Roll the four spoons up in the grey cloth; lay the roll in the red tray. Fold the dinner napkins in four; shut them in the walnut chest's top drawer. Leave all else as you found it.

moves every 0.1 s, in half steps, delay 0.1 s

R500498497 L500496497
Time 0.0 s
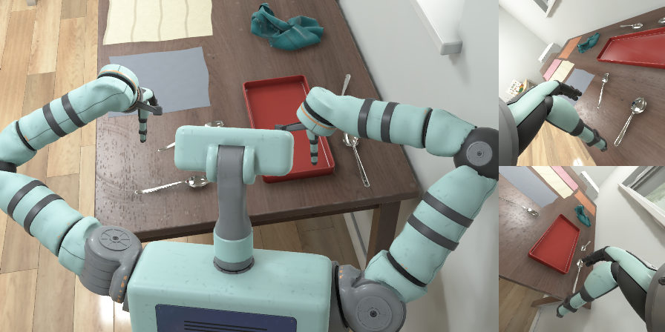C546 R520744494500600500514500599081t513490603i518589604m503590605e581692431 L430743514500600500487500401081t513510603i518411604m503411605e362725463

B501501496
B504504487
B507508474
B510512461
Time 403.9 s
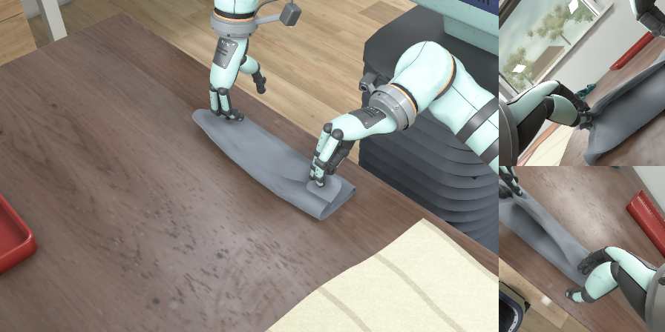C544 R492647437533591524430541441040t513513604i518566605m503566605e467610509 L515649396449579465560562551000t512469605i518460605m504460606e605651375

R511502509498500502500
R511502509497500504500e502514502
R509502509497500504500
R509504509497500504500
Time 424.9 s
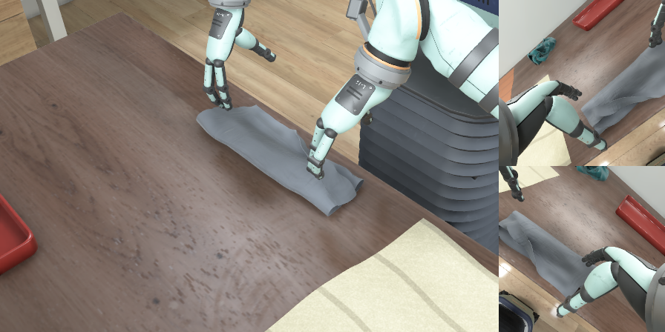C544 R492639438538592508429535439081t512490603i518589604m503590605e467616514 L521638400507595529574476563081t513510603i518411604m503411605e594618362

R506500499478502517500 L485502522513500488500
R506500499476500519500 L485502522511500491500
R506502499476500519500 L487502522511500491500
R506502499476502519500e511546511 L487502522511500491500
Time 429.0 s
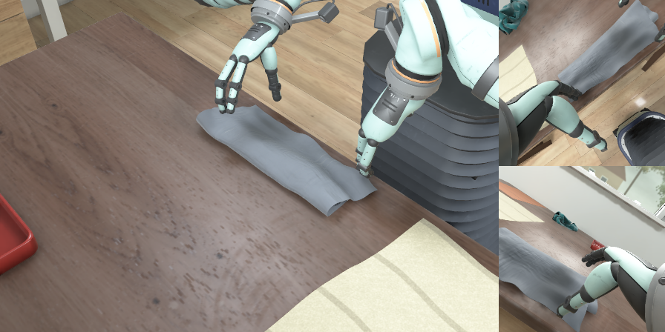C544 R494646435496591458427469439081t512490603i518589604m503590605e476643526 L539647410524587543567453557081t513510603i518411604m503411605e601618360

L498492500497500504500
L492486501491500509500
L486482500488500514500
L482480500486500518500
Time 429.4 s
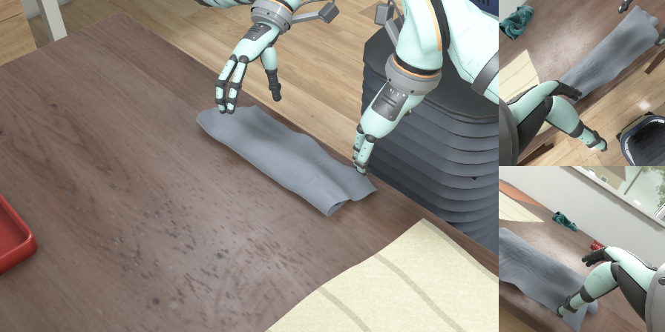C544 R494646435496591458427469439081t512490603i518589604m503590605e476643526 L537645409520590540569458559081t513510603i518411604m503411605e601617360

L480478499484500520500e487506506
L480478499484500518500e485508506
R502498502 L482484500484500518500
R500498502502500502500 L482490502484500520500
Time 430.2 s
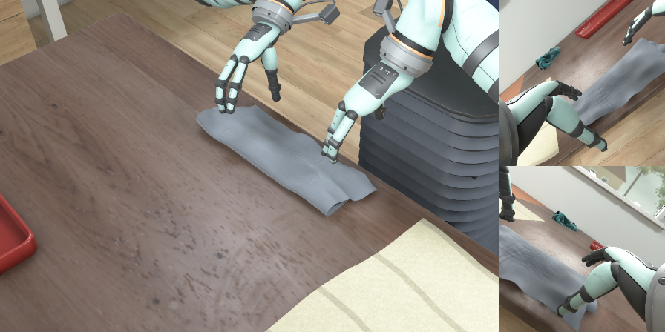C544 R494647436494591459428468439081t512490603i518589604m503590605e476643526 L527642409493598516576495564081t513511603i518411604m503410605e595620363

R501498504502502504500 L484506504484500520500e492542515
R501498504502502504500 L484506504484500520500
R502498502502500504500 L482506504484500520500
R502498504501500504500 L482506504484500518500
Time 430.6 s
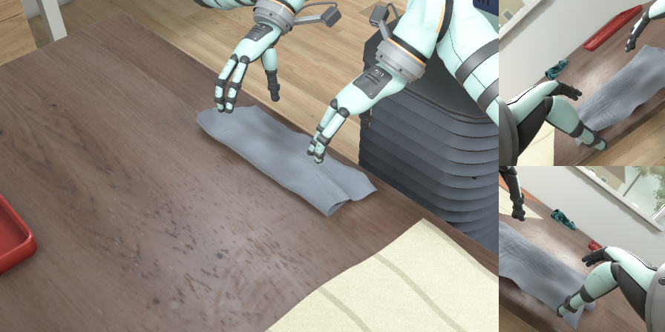C544 R493647436491592461428467439081t512490603i518589604m503590605e476643525 L523644409478598505576514564081t513511603i518411604m503410605e593627365

R501498504501502504500 L484506504484500518500
R501498504502502504500 L484506504484500518500
R502502502502502504500 L489508506488500516500
R502506502501500504500 L492510503491500511500
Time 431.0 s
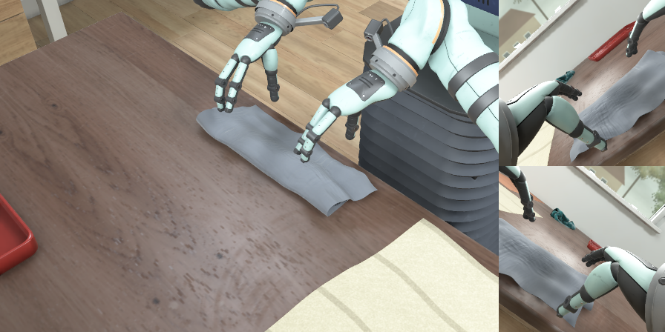C544 R493647437488592463428466439081t512490603i518589604m503590605e476644525 L518646409465594493573531561081t513511603i518411604m503410605e592634368

R500508502501500504500 L497514504
R500510502501502504500 L499514504498500502500
R500510502501502504500 L498512502498500502500
R500510502501500504500 L498512502498500502500
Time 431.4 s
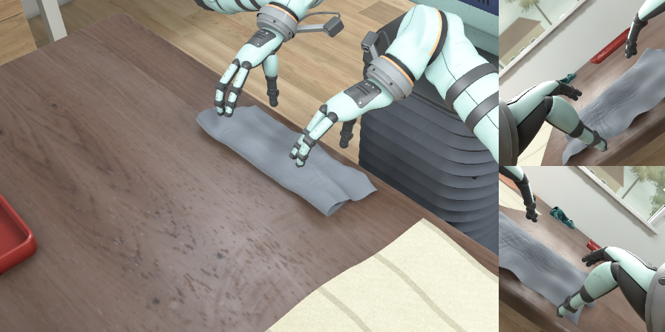C544 R493650437485592463428464440081t512490603i518589604m503590605e477645525 L517649409462592491571536560081t513511603i518411604m503410605e593637370

R498508500500500502500 L496510501
R496504497 L496506499
R493500495502500498500 L496502497502500498500
R493498493504500498500 L494500497
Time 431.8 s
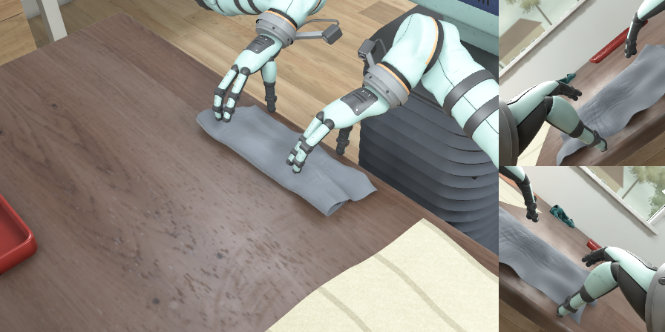C544 R492652437484592464429464440081t512490603i518589604m503590605e478646526 L516652409461592490571536560081t513511603i518411604m503410605e594638370

R491498491504500498500 L493498495502500498500
R491500491503500496500 L495498495502500498500
R493500493503500496500 L495498495502500498500
R493498493503500496500 L493498495502500498500
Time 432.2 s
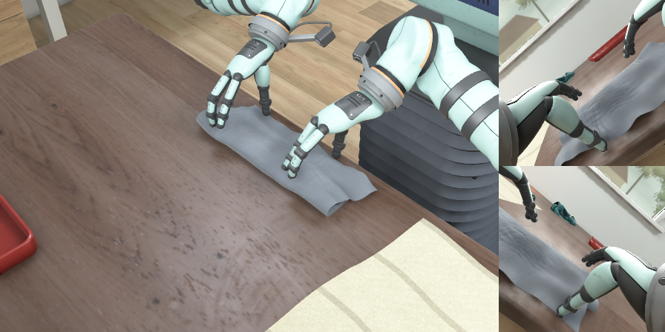C544 R489653435487593466428468439081t512490603i518589604m503590605e477644525 L514652408463593492572534561081t513511603i518411604m503410605e593637369

R491498493503500496500 L493498495504500498500
R491498493503500496500 L493498495504500498500
R491498493 L493498495502500498500
R493500493504500498500 L495498495501500496500
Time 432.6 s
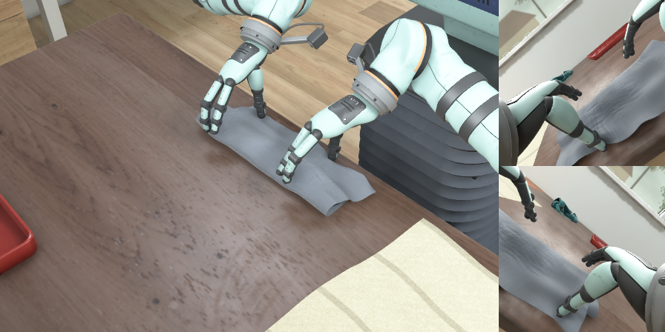C544 R487653433490595469427472438081t512490603i518589604m503590605e476643524 L512653406465594494573531561081t513511603i518411604m503410605e593636369

R493502493505500493500 L495500495505500493500
R493502493507500491500 L493502495509500491500
R491502493511500489500 L493504495512500486500
R491502493512500486500 L495504495514500484500e493482495
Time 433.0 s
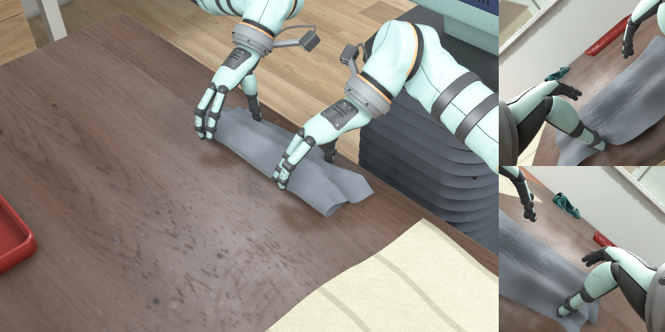C544 R485654431495596474425479437081t513490603i518589604m503590605e475642522 L511654405471596499574523563081t513511603i518411604m503410605e592635369

R493502493512500484500 L495504495514500484500
R493504493512500486500 L495504495512500484500
R495502495509500489500 L496502497510500487500
R496500497505500493500 L498502498507500491500
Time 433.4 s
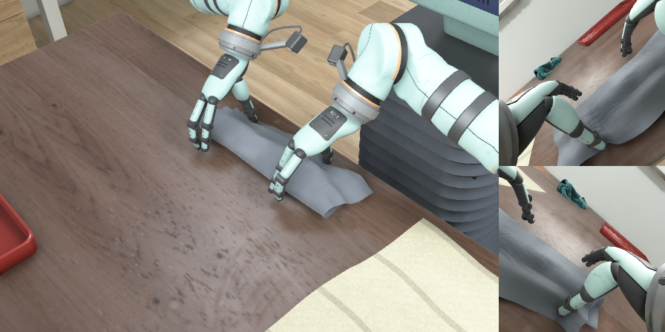C544 R483656430506598483424493436081t513490603i518589604m503590605e474639519 L509655404483598508576507564081t513511603i518411604m503410605e591631368

R498498498504500498500 L500500500503500496500
hold
hold
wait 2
Rt500505501i500490501m500494500 L502498502500502500500t500490501i500505501m500506500
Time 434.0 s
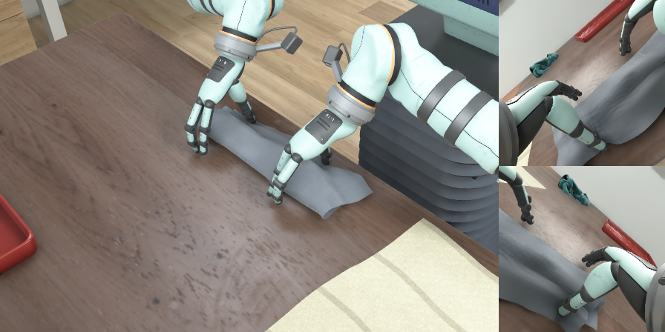C544 R483656429508598485424497435081t513490603i518589604m503590605e474638518 L509656404486598511576503564081t513511603i518411604m503410605e590631368

R502498502t500511501i500484501m500488500 Lt500484501i500511501m500511500
R504498501t500513501i500485501m500487500 L502496502498504498500t500484501i500512501m500512500
R504496501502500500500t500513500i500487500m500488500 L502496504498504496500t500487500i500509499m500512500
Rt500512500i500487500m500488500 L502498504498504498500t500487500i500508499m500512500
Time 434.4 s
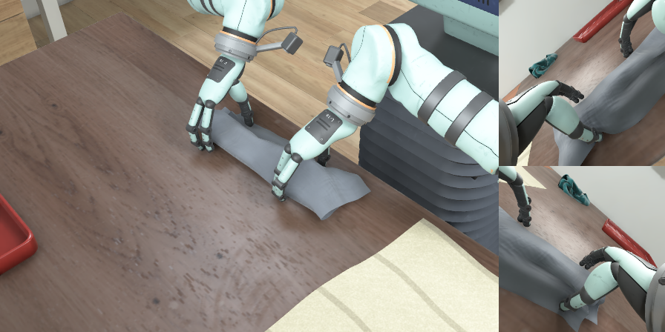C544 R483656429508598485424497435066t513498604i518575605m503579605e474638518 L509656404487599511578503563064t513498604i518422606m503420605e590630368

R502496502t500513500i500489500m500488500 L502498504498504498500t500487500i500510500m500512500
Rt500513500i500495500m500488500 L502496504498504498500t500488500i500512500m500512500
R502498504502500500500t500511500i500496500m500495500 L502496504498504498500t500496500i500512500m500512500
Rt500504500m500495500 L502498504498504496500t500497500i500507500m500505500
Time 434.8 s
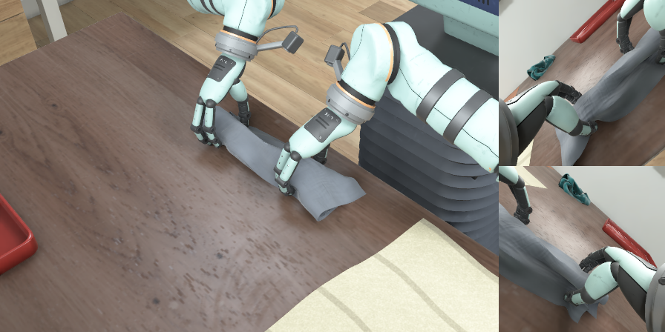C544 R483656430509599486424497435043t513510605i518564605m503566605e473638518 L510656404489599509580503561039t513484605i518432606m503433605e589630368

R502498502t500504500 L502498504498504496500t500497500i500506500m500506500
Rt500504500 L502498504498504498500t500499500i500502500m500502500
R504498501t500505500 L502498504500504498500t500494499i500505499m500504499
R504498501502500500500t500503500i500498500 L502498504500504498500t500491499i500506499m500504499
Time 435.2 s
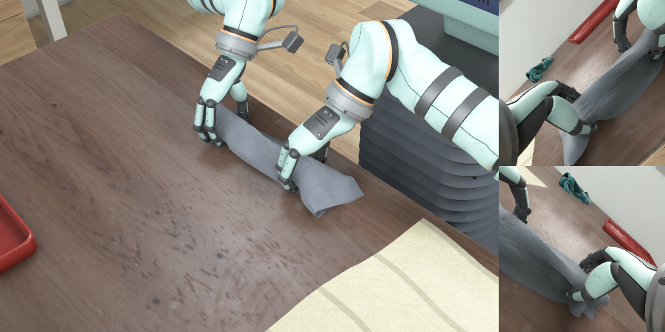C544 R484656430509599487424498435036t513513605i518561605m503562605e473637518 L510656405491599508581503558034t513485605i518438606m503439606e589629368

Rt500508499i499494499m500497499 L502498504498504498500
R502498502m500497499 L502498504498506496500
Ri500495499m500497499 L503498506i500506499m500504499
R502498502t500506499m500497500 L503498506498504498500
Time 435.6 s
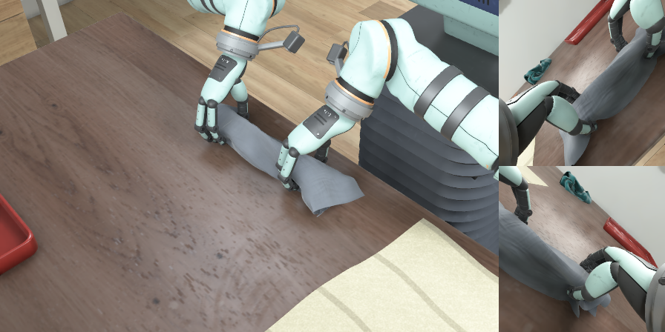C544 R484656430509599488424499435029t513517605i517557605m503560605e473637517 L510656405494600507584501555033t513484605i518439605m503439606e588629368

R504496501502500500500t500504499i500498500 L502498504498506498500t500491498
Rt500502500m500498500 L502498504498504496500
Ri500499500 L502498504498504496500
R502496502t500501500
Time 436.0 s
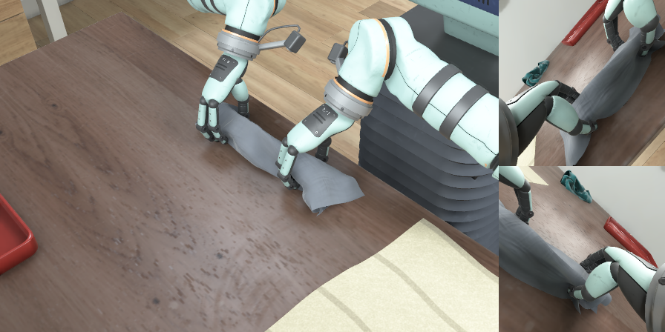C544 R484656430510599489424500435027t513519604i518556605m503559605e473637517 L510656406496600505585501552032t513484605i518439605m503440605e588628368

R502496502502500502500 L502498504500504498500
R502498502
R502498502500500500500t500501500
hold
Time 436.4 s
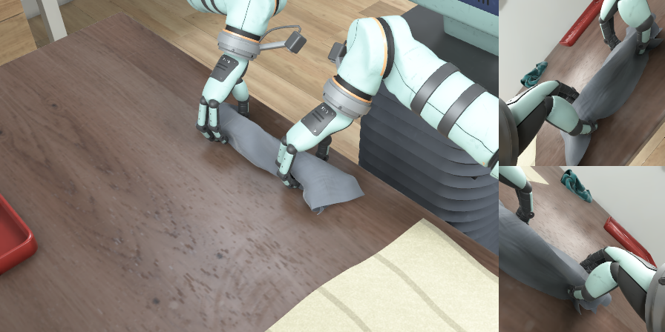C544 R484656430509599490424500435027t513518604i518556605m503559605e473636516 L510656406497600505586500550032t514484605i518439605m503440605e587628368

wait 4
Rt500501500
hold
hold
R500496500 L500498500
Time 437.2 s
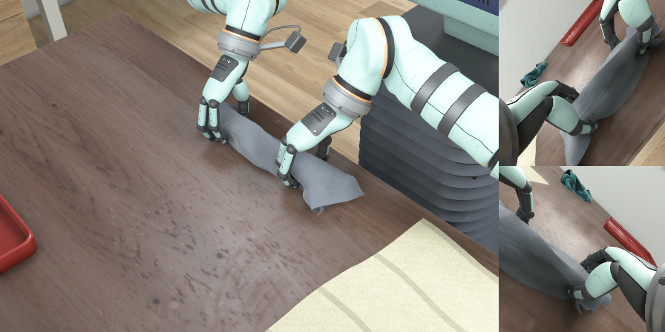C544 R484656430509599490424500435027t513518604i518556605m503559605e473637517 L510656406497600505586500550032t514484605i518439605m503440605e587628368

R498496498 L498498498
R496496497 L493498495
R493496493 L491498493
R493498491 L489498491
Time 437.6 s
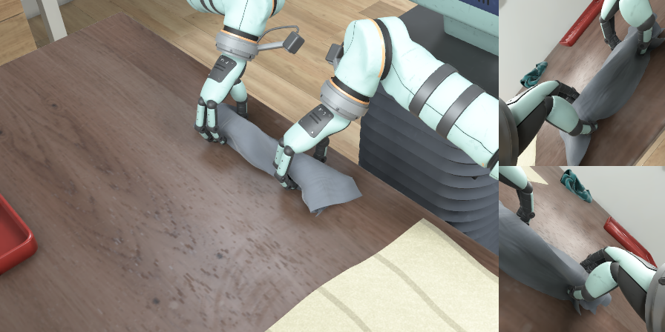C544 R484656430509599490424500435028t513517605i518556605m503559605e473636516 L509656405498600505586500550032t514485605i518440605m503441605e587628368

R491498493 L489498489
R491496493 L489496489
R491496493 L489496489
R491498493 L489498489
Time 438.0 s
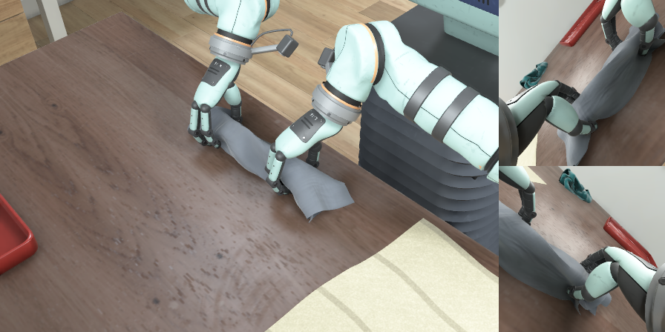C544 R481656428509599490424500435028t513517605i518556605m503559605e473636515 L506656403498600505586500550032t513484605i518440605m503441605e586628368

R493496493 L489498489
R493496491 L489496491
R491498491 L489496489
R491496493 L489498489
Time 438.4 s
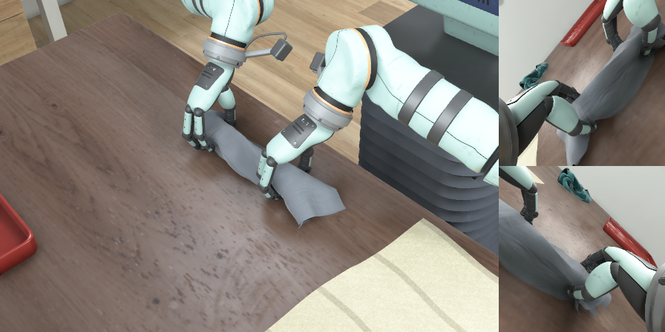C544 R479656426509599490424500435028t513517605i518556605m503559605e473636514 L503656400498600505586499550031t513484604i518440605m503441605e586628369

R493496493 L489498491
R493496493 L491496491
R493496493 L491496491
R496496497 L493496493
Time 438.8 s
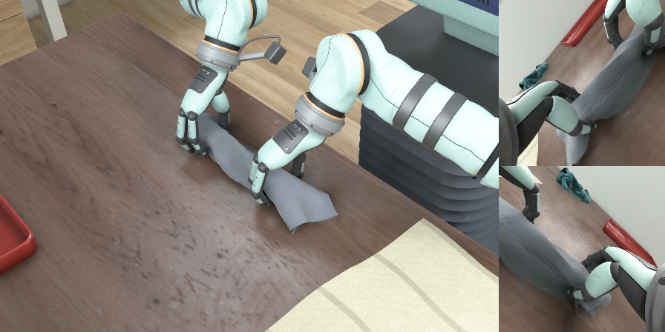C544 R477656424509599490424500435028t513517605i518556605m503559605e473636513 L501656398498600505586499550031t513484604i518440605m503441605e585628369

R498496498 L496496497
hold
hold
Ri500501500
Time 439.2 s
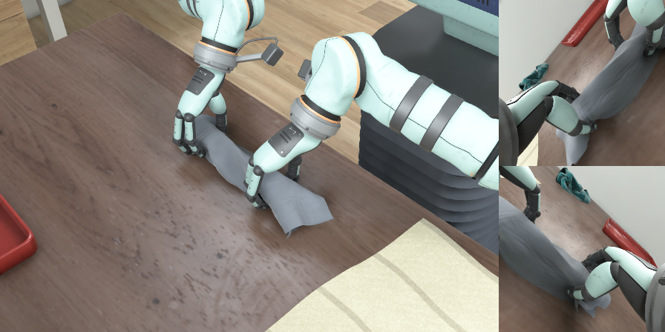C544 R476656423509599490424500435027t513517605i518556605m503559605e473636512 L500656397498600505586500550030t513484604i518440605m503441605e584627369

hold
hold
hold
hold
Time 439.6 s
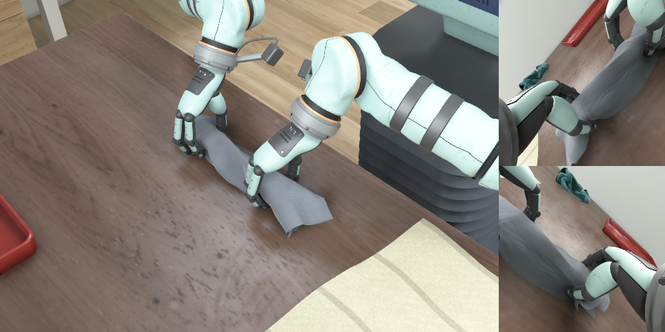C544 R476656423509599490424500435028t513517605i518557605m503558605e473636512 L500656397498600505586500550030t513483604i518440605m503441605e584627369

hold
Rt500499500m500501500 L502496502500496500500t500494500i500503500
Rt500494500i500507501m500507501 L502496502500492500500t500501501i500497501m500495501
Rt500487500i500516501m500516501 Lt500511501i500486501m500485501
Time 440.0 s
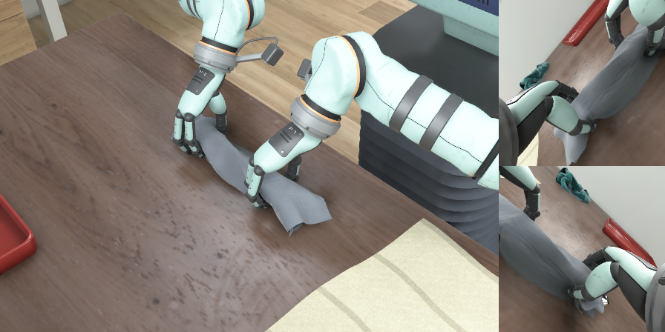C544 R476656423509599490424500435028t513518605i518557605m503558605e473636512 L500656397498600505585500552029t513483605i518441605m503441605e584627369

Rt500484500i500520500m500519500 Lt500517500i500482500m500481500
Rt500487500 Lt500516499i500485499m500484499
Ri500508499 Lt500509499m500492499
hold
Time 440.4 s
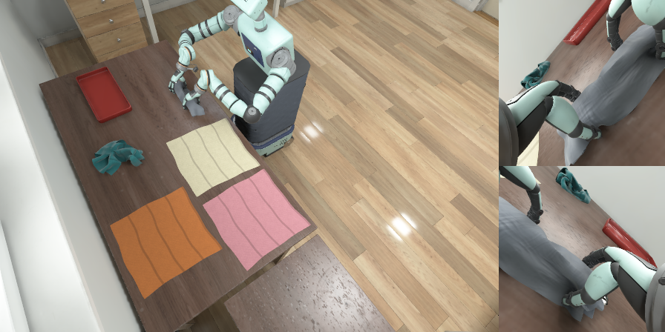C561 R410789538508599489418500443062t513502605i518577605m503577605e416769627 L431789509498600505589500545063t513498605i518423606m503422605e512761473

hold
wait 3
R502492501 L502492500
R502486501501500498500 L502486500502498500500
R502480501 L504478499504496499500
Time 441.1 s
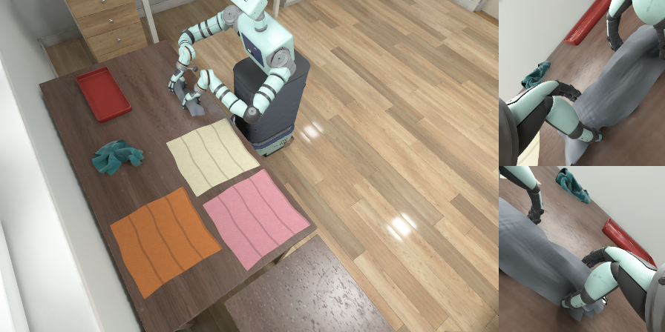C561 R410789538508599489418500443066t513500605i518578605m503578605e416769626 L431789509498600505589499545066t513500604i518422605m503421605e512761473

R502472501503500497500 L506472499506496499500
R504468501503500495500 L506468499508494498500
R504468501503500493500 L506468499507494496500
R502466501505500495500 L505468497507494496500
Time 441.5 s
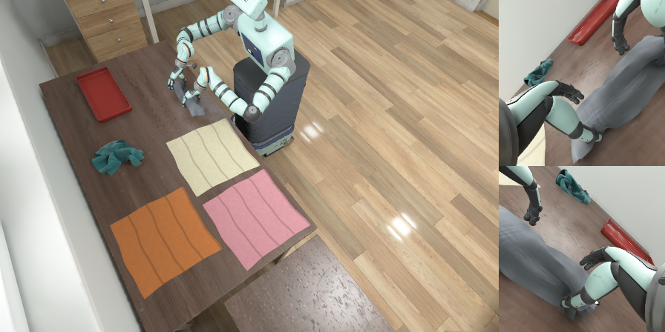C561 R411784538512599491418504443066t513500605i518578605m503578605e415765625 L432783509499599510587496548066t513500604i518422605m503421605e512757472

R503466503505500495500 L503466497507494496500
R507470504504500493500 L506470501509494496500
R510474506504500493500 L511474504509496496500
R514480509504500493500 L518482506506496492500
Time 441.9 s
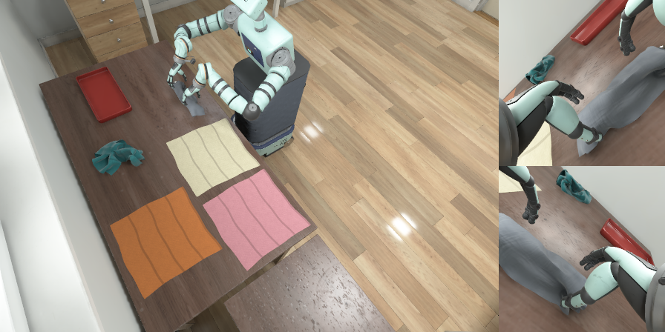C561 R412777538517598495418511443066t513500605i518578605m503578605e413759623 L433777508502599517585490552066t513500604i518422605m503421605e511752471

R521488512506500492500 L522488507506496490500
R524492515508500490500 L523490511506496490500
R526492515507500488500 L524492513508498490500
R526492516506500490500 L525492513508498490500
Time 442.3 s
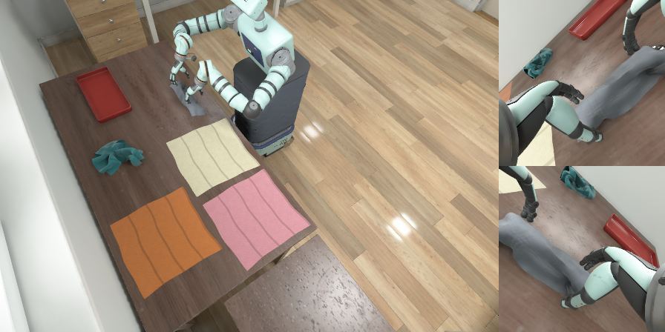C561 R416775541523597499419519444066t513500605i518578605m503578605e411755623 L438775510508597522583481553066t513500604i518422605m503421605e511749470

R526492516506500490500 L525494513506496490500
R526494515508500490500 L525494513506496490500
R524494513508500490500e499494496 L523494511506498490500
R517494510504500493500 L516494507504498493500
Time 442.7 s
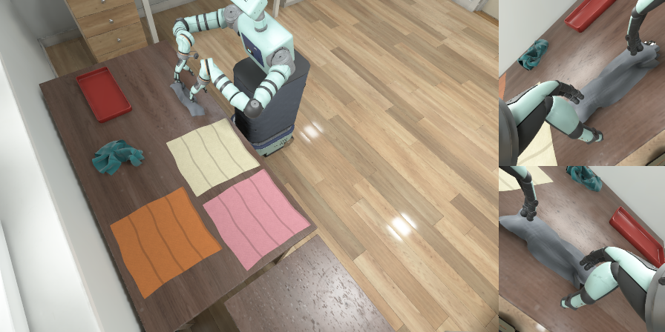C561 R422775545530595504421528446066t513500605i518578605m503578605e410751624 L443774513514595527580473554066t513500604i518422605m503421605e512745469

R512496506503500495500 L512496506503498495500
R507496503
hold
hold
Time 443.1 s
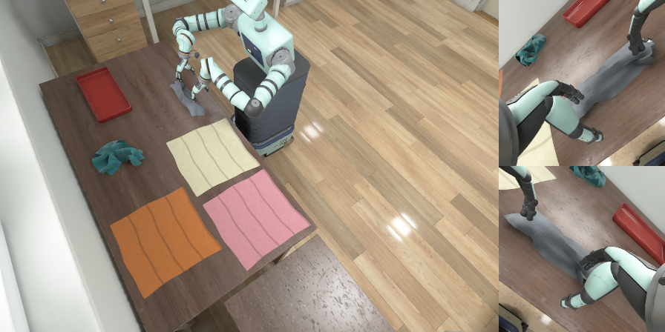C561 R424774546533594506422531446066t513500605i518578605m503578605e410750624 L445774514517594529578469554066t513500604i518422605m503421605e513743468

R504500499 L504500499
R509504496500500502500 L509504494498502499500
R514510491501500504500 L512508489496502499500
R516512488499498506500 L515512486494502501500
R516512488499498506500 L517514486494502501500e513520495
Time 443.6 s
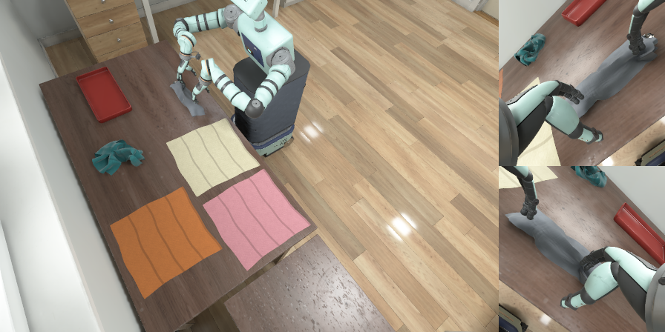C561 R425776544532595507421530446066t513500605i518578605m503578605e410751623 L446776513518595527579470554066t513500604i518422605m503421605e514744468

R516514488501500504500 L515514486494502499500e512520497
R510514491501500504500 L510514491494500499500
R507512496 L507512496
R508514500500498502500 L504512499496500501500
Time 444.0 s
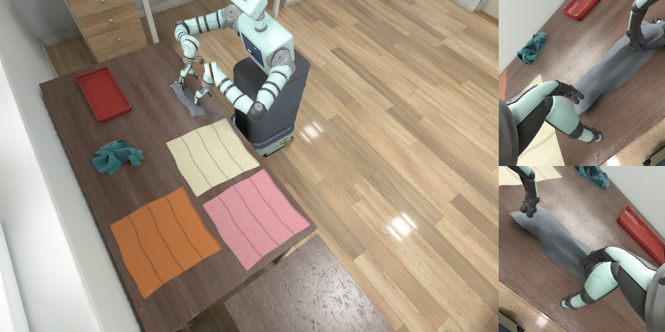C561 R428779542528596507421527446066t513500605i518578605m503578605e411753620 L449779509518596523579473555066t513500604i518422605m503421605e517747467

R506514499501498504500 L504512501
R504512499 L504514501498502500500
R504512499499500504500 L504514501498502500500
R506512499 L504512501496500501500
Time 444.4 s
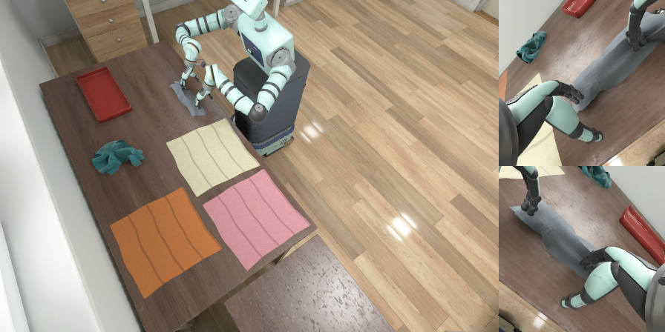C561 R429783541526596508421526445066t513500605i518578605m503578605e412755619 L450783509517596521580474555066t513500604i518422605m503421605e518749467

R506512501500500502500 L504512501496500501500
R504510501500500502500 L502508501
R502506500 L502504500
L502502501
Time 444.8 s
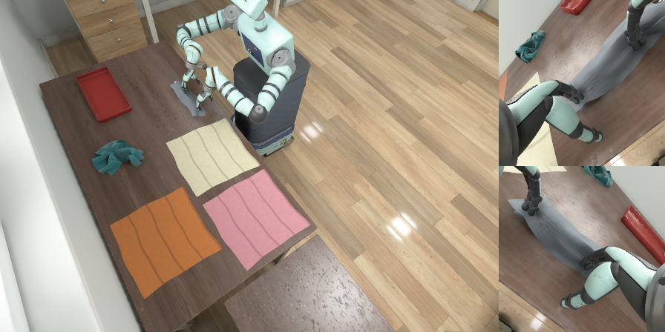C561 R429786541524597508420525445066t513500605i518578605m503578605e413757619 L450786509517597518580475555066t513500604i518422605m503421605e519751467

hold
L502496501498500500500
Li499500500
hold
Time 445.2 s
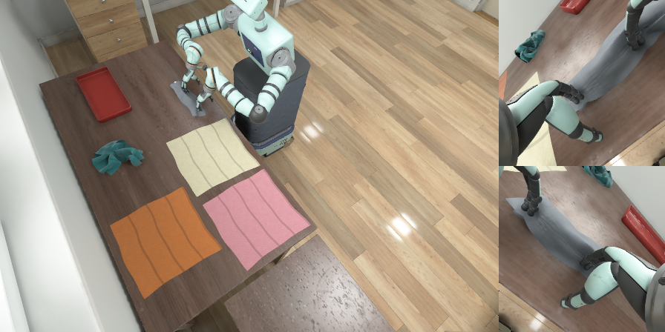C561 R429787541524597508420524445066t513500605i518578605m503578605e413757619 L450787509517597518580476555066t513500604i518422605m503421605e519751467

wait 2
R502498501 L500498502
L502500501
hold
R502498501
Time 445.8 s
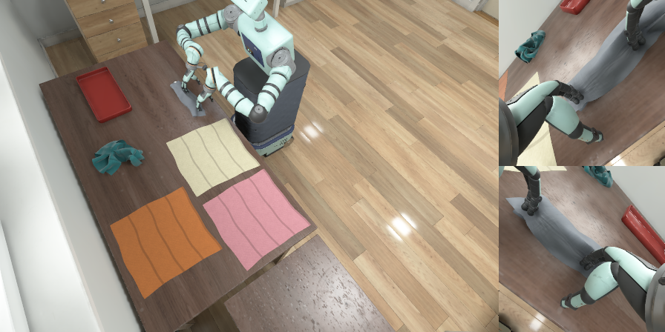C561 R429787541524597508420524445066t513500605i518578605m503578605e413758619 L450787509517597518580476555066t513500604i517422605m503421605e519752467

hold
L500498502
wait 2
Li501500500m501500500
R503498503 L505498503
R505498503 L505498505
